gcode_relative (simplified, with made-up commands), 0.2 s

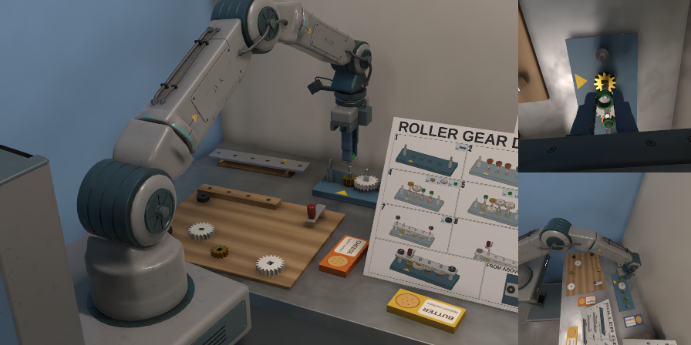R 719 2 99, 0 0 -100, 99 12 0, 20. Base. Camera -538 -693 765, 72 54 -44, 58 -81 -5

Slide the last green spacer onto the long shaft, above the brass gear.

G91 G1 X0.0 Y-0.1 Z-7.4 A0.0 B0.0 C0.0 S10.0
